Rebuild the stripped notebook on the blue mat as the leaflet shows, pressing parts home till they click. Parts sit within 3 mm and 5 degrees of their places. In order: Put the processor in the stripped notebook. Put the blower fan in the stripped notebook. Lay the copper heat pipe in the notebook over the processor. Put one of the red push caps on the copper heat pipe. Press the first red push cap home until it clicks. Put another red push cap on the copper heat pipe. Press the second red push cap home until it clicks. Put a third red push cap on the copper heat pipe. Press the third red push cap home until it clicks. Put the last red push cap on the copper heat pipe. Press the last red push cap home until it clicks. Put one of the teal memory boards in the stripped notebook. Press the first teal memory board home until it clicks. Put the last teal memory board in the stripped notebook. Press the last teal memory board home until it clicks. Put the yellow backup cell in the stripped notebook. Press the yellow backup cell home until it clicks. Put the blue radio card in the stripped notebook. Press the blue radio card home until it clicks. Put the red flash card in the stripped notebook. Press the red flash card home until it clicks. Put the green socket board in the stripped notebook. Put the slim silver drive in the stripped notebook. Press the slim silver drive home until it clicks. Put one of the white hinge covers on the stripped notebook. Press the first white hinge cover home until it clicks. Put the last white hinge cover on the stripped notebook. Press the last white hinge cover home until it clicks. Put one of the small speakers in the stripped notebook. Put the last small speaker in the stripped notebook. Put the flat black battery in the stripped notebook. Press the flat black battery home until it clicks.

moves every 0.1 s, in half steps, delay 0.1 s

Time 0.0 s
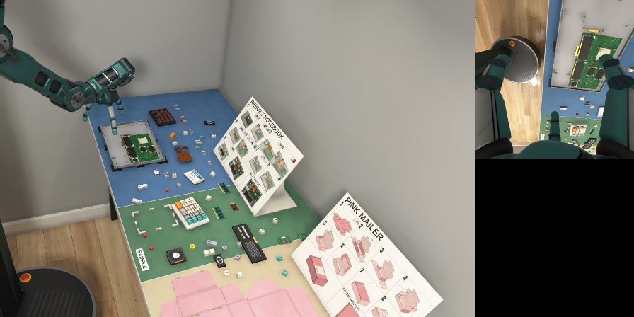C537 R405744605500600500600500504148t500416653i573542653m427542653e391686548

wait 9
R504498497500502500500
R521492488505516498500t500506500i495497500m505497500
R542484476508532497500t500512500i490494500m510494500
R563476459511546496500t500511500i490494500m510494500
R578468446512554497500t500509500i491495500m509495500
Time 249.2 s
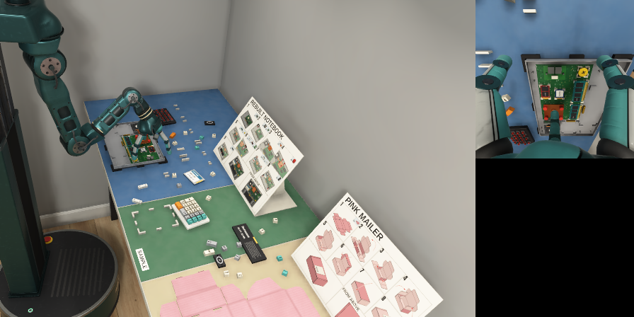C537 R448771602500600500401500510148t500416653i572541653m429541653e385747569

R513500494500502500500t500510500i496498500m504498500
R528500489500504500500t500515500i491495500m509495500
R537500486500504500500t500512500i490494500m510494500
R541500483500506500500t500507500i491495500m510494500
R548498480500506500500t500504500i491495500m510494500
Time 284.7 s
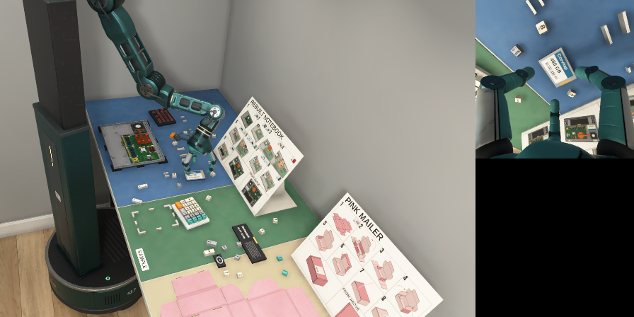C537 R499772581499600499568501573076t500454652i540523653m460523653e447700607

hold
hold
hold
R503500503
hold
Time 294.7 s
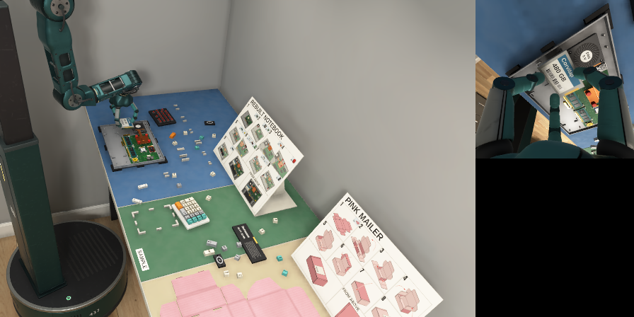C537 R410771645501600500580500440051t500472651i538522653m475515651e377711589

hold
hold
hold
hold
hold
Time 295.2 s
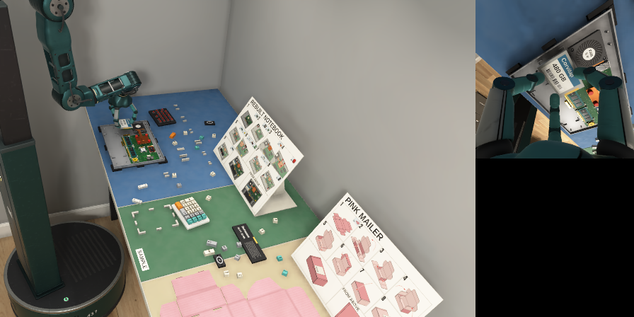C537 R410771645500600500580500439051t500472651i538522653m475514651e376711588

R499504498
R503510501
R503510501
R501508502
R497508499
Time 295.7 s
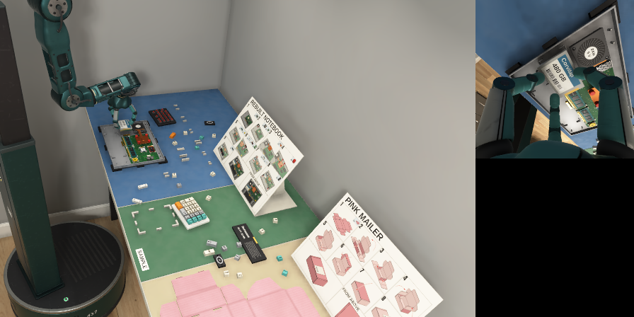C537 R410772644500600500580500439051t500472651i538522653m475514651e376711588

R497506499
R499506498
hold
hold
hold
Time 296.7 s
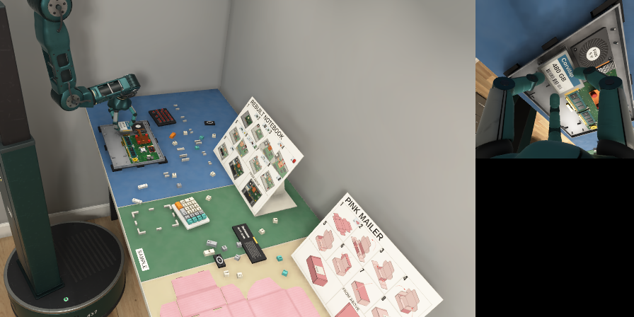C537 R409775644500600500580500439051t500472651i538522653m475514651e376711588

R500506500
R499504498
R498502496
R499502498
R500504500
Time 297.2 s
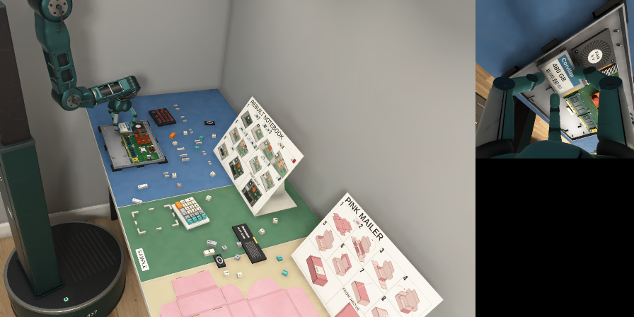C537 R409776644500600500580500439051t500472651i538522653m475514651e376711588

R501504502
R501504502
hold
hold
hold
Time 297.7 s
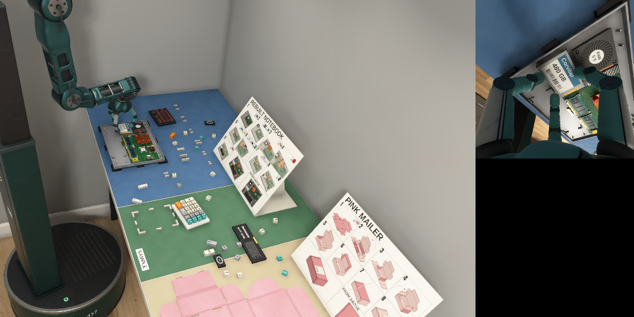C537 R409777644500600500580500439050t500472651i538522653m475514651e376711588

Rt500500499i484491496m504498499
Rt500493501i491495498m496502501
Rt500488502i497498499m491505501
Rt500488502m490506501
Rt500493501m492505501
Rt500498500i498499499m496502500
hold
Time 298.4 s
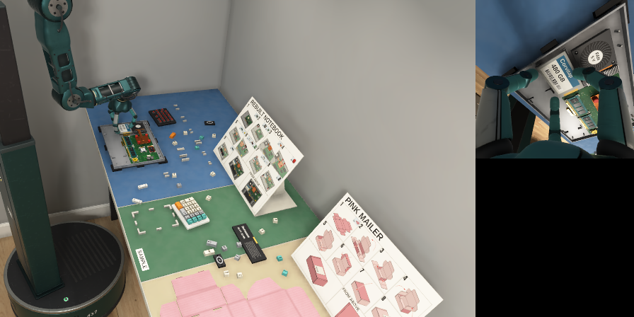C537 R410777645501600500579500439065t500460652i536521653m466520652e376711588

Ri497498499
R499496498m501500500
R499494498i496498499
R499490498
R500488500
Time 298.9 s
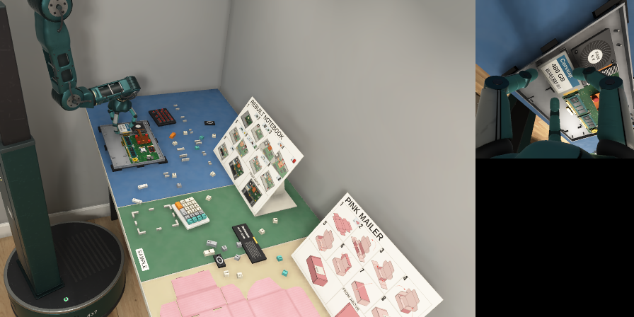C537 R409777644501600500580500439065t500460652i536521652m465520652e376711588

hold
Ri496498500
hold
hold
R500498500t500505500i499500500m504498500
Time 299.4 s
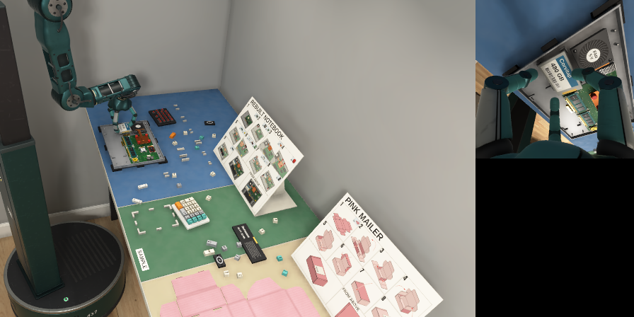C537 R410775644501600500580500439064t500460652i535520652m465520652e376711588

R503498501t500511500i501500500m509495500
R505500502t500512500m510494500
R506500503t500512500m510494500
R506500503t500503499i494496499m504498499
R507500501t500514494i476486492m518490492
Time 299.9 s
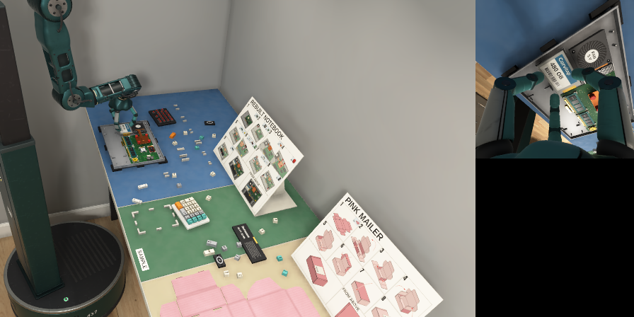C537 R410775645500600500580500439048t500472652i535520652m475514652e377711589

R507500501t500502500i497498500m503498500
R505500502i498499502m500500502
R505502502t500496503i502501503
R505502502i498499501
R505504502i496498500
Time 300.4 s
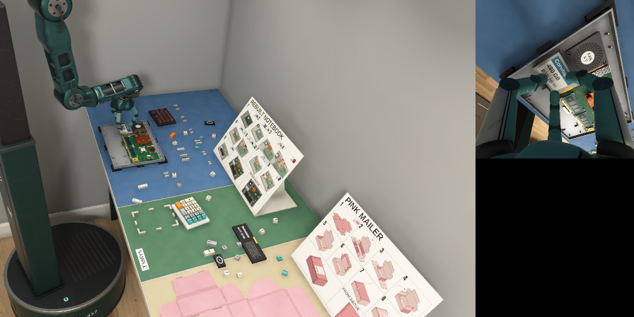C537 R412775645500600500580500439034t500477652i526515652m481511652e378711590

R503504501i496498500
R500506500t500511495i486492493m514492493
R500506500t500500501i499499500m499500500
R500506500t500497501i501501501
R500506500
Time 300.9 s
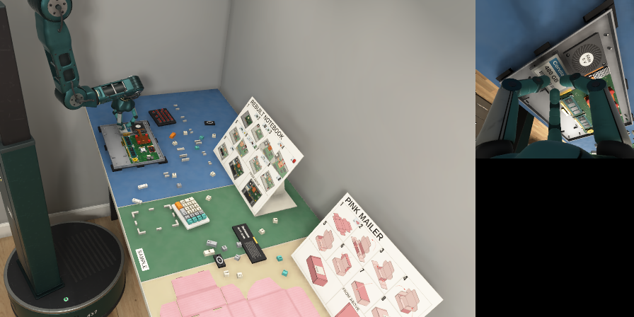C537 R413776645500600500580500439017t500483650i515509649m487508649e378711590

R501506502501498502500
R501504502
R502502504500498500500
R502504504
R501504502500498500500t500501500i499500500m501499500
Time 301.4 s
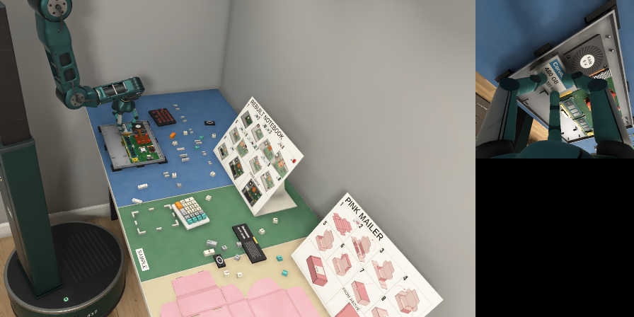C537 R413777646500600500580500440030t500477652i520511652m480512652e379710591

R501502502500498500500t500506498i493496497m508496497
R501498502t500511496i487492494m514492494
R501492502t500512495i485491492m516491492
R500482500t500494502i506504503m494503503
R499480498t500490504
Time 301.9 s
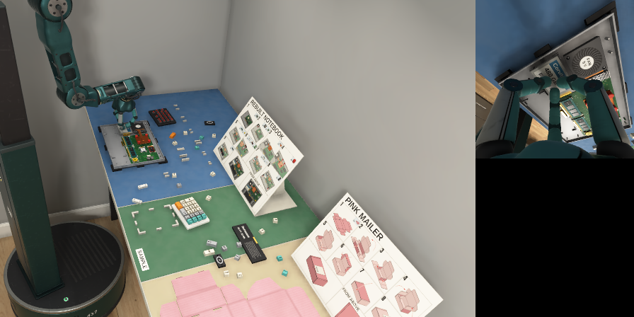C537 R413777646500600500581500441006t500487648i509505647m491505647e379710591

R500480500
R500488500
hold
hold
R497506499t500499500i502501500m498501500
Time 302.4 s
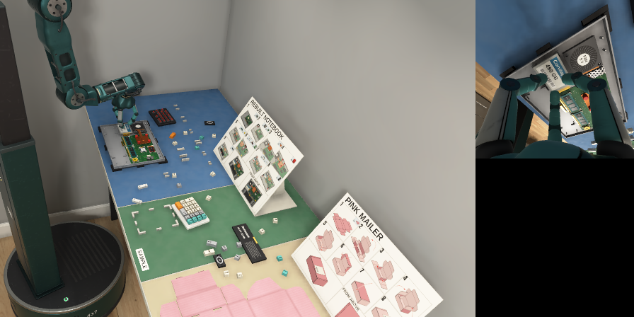C537 R413773646500600500581500441029t500477652i520511652m481511652e379710591

R494512497t500495500i505503500m495503500
R494514497
R494514497
R496516497
R499518498
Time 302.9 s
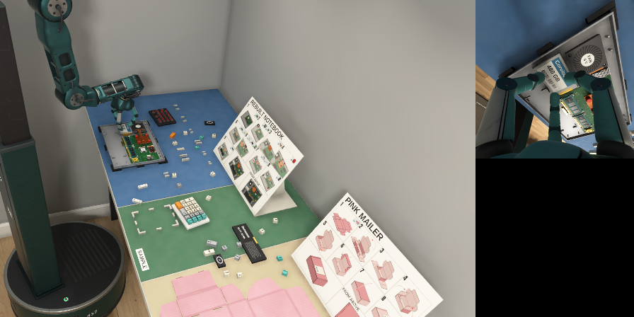C537 R412776646500600500581500441039t500472652i524514652m476514652e378711590

R500518500
R500520500
R500526500
R500532500t500501500m501500500
R501534502t500507498i492496498m508495498
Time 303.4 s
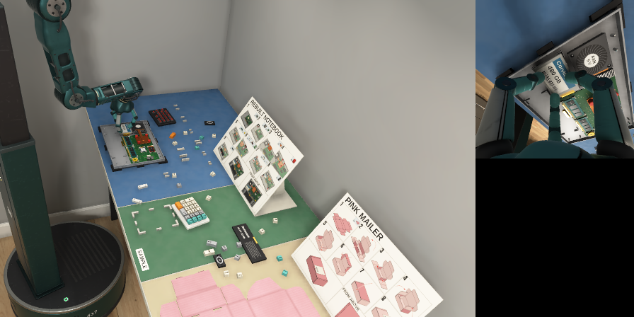C537 R411778645500600501581500441040t500472652i524514651m475514651e379710590

R501538502t500514495i483490493m517490493
Rt500523490i472484485m528484485
Rt500527487i471483481m530483481
Rt500492505i515509507m486508507
Rt500479512
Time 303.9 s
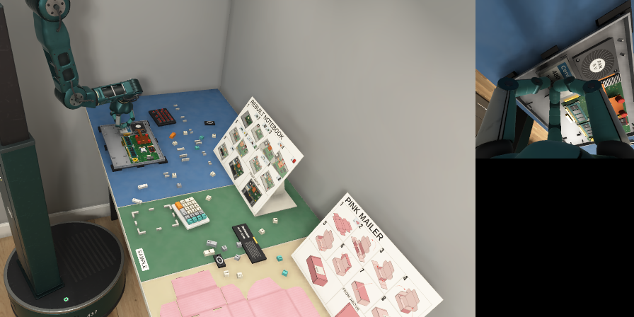C537 R410780647499600502581502442000t500489643i506503643m494504643e379711591

R509518491t500473513i519511510m482511510
R504514495t500473511i519511509m481511509
R501510497t500474509i518511508m481511508
R497502499t500475507i519511507m481511507
R496496500i517510506m483510506
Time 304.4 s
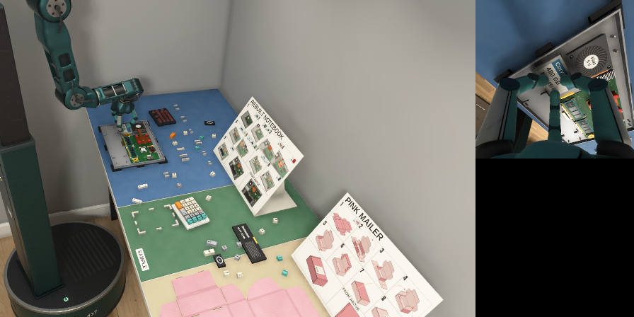C537 R412778645500600501581501441027t500477650i519511650m482511650e379711591

R495492498t500486503m487507504
R498486496
R501488497t500510498i494497498m498501500
Rt500513498i491495497m508496498
Rt500512498i491495497m510494497
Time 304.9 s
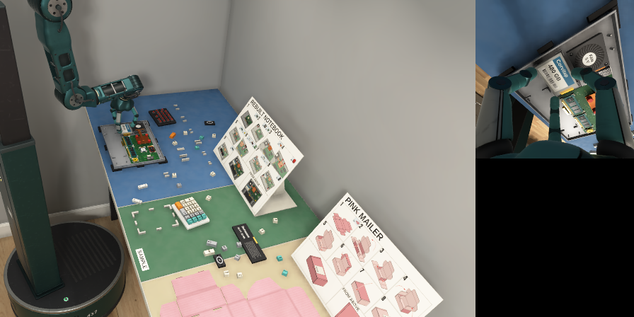C537 R412775645500600500581500441063t500460655i534520655m465520655e378711590

hold
hold
hold
R500504500
R500510500
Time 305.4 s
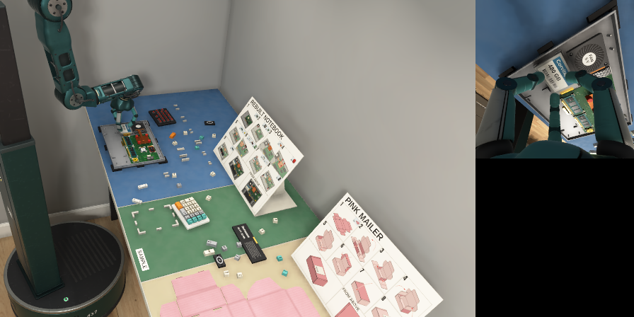C537 R412775645500600500581500441042t500472653i525515652m475515653e378711590

R500512500
R500512500
R500516500
R500518500
R500524500
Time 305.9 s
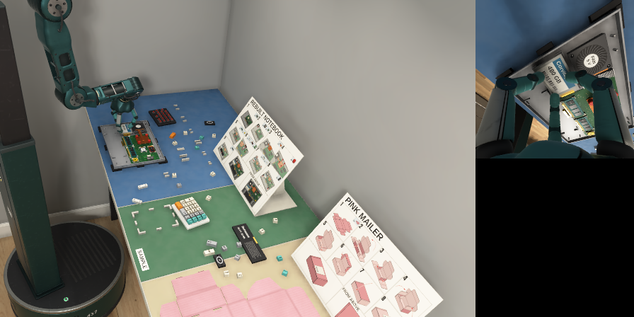C537 R412778645500600500581500441041t500472653i525515652m475515652e378710590

R500530500i499499501m501499501
R500536500
R500538500
R503504505
R504504507498500501500
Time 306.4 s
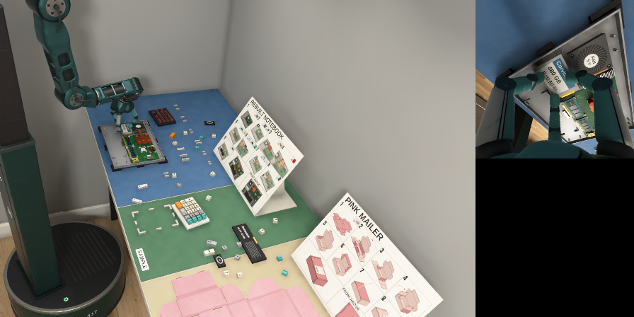C537 R412778645500600501581501441042t500472652i525515652m474515651e379710591

hold
hold
hold
R499504498m502499500
R500504500i501501500
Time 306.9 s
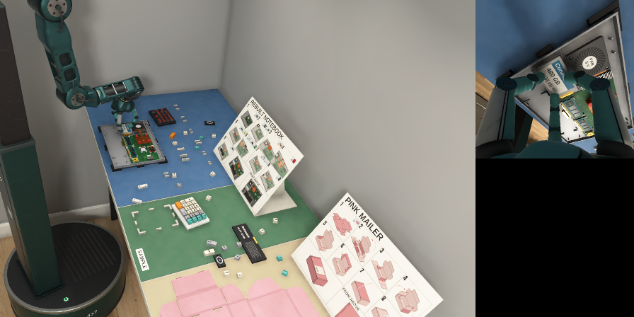C537 R412778646500600500581500441040t500472653i523514653m475514653e379711591

R502498499t500497500i504502500m499501500
R504480491500506500500t500493500i509505500m494503500
R509462475502514499500i507504500
R521466444503526501500i504502500
R535482416501538502500
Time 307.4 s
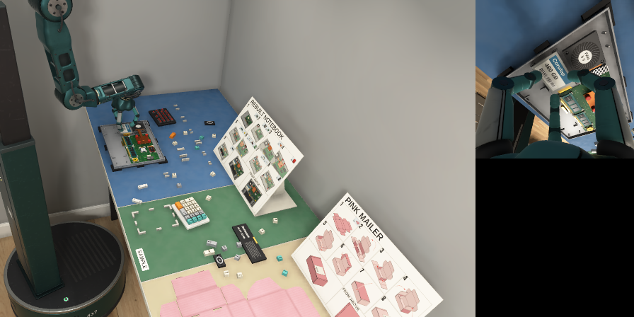C537 R413774644500600500578500438051t500466653i530517653m471517653e377711589

R541494402498544501500
R542500399497546499500
R544502398497548499500
R544502398497546499500
R544502398497546499500
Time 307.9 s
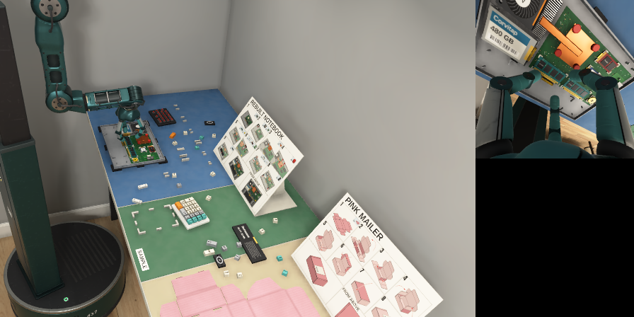C537 R423771619499600501548502412054t500465653i531518653m470518653e369711584

R543502396497546499500
R543500396497546499500
R546500397497546499500
R546502397497546499500
R544502398498546501500
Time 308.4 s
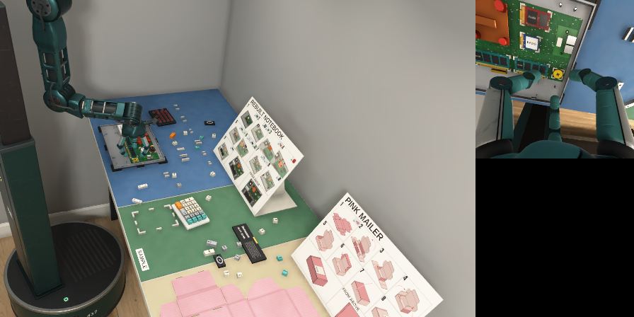C537 R435771592500600501508501400054t500465653i531518653m470518653e371711585

R546500397498546501500
R546500397497546499500
R543502401497544499500
R538502408497542499500
R529502431498532501500
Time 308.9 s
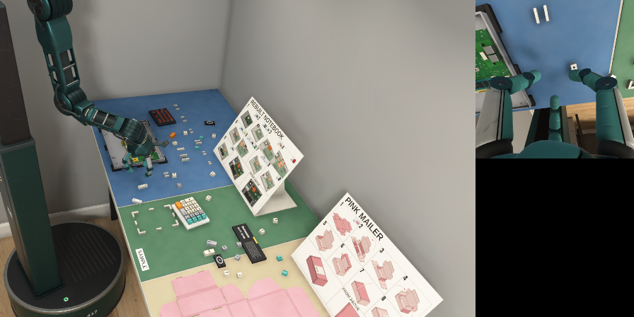C537 R446772566500600501467501406054t500465653i531518653m470518653e382710579

R519506454498522501500
R510512477
R503514494497504499500
R501512502
R499510503
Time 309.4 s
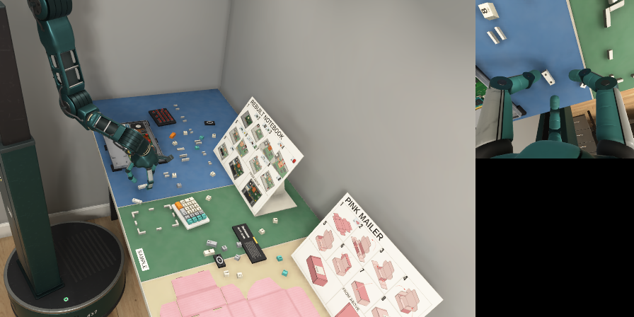C537 R451774555499600501451500413054t500465653i531518653m470518653e387709575

hold
R500504500
hold
hold
R500502500
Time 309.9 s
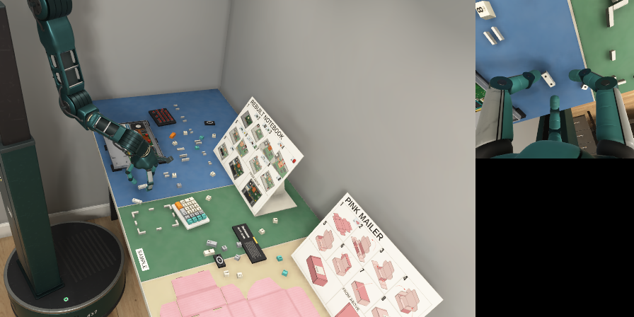C537 R451776555500600500451500413054t500465653i531518653m470518653e387709575

R498516501500498500500
R498532501
R500534500
R500528500
R500518500
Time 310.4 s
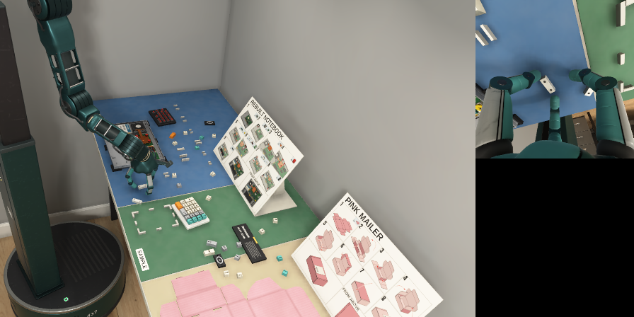C537 R451781555500600500452500413054t500465653i531518653m470518653e388709574

R500508500
hold
hold
Rt500505500i496498500m504498500
hold
R499506503t500505500
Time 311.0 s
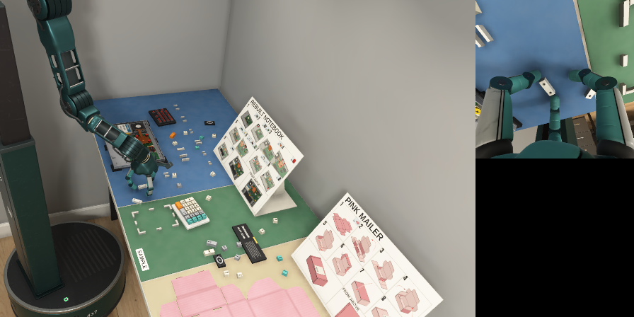C537 R451782555500600500451500413053t500466653i530517652m470517652e388709574

Rt500505500i496498500m504498500
R498506501t500505500i496498500m504498500
Ri496498500m504498500
Rt500503499i498499499
Rt500506498i495497498m506496498
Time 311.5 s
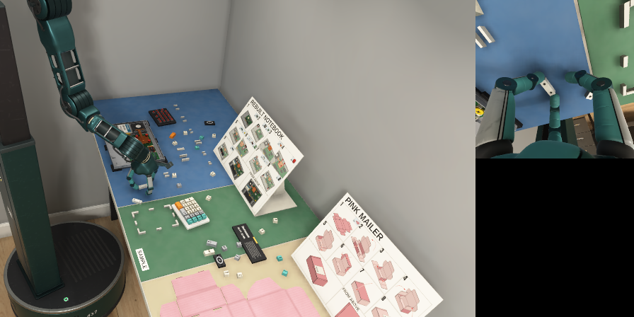C537 R451782555500600500452500413041t500471653i524514652m474515652e389709574

hold
Rt500506498i495497499m507496498
hold
hold
R498496501
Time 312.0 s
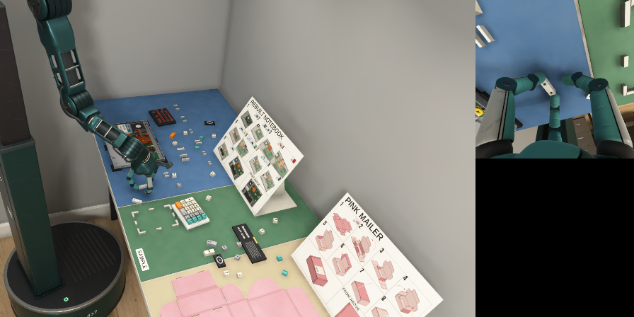C537 R451783555500600500451500413035t500473652i518511650m475514652e389709574

R498488501
R500478500500498500500
R498470505500496500500
R495464530500488500500
R494464557500476500500
